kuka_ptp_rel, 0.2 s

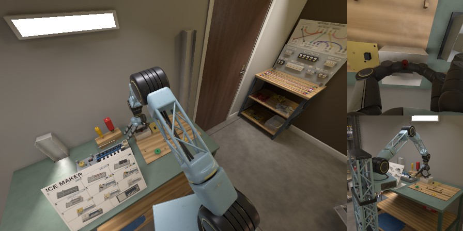R joints -23 54 -4 85 6 42 -93, 777 272 82, 0 1 -100, -34 94 1, 9, tips 0 -18 158, 30 122 159, 0 15 160, -30 125 157. Torso joints 632. Base. Camera 20 184 928, 71 -17 -69, -24 -97 0

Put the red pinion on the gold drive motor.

GRIP(4.9)
SET_thumb({thumb_x 0.0, thumb_y 1.2, thumb_z 0.0})
SET_middle({middle_x 0.0, middle_y -1.0, middle_z 0.0})
SET_ring({ring_x 0.0, ring_y -1.0, ring_z 1.0})
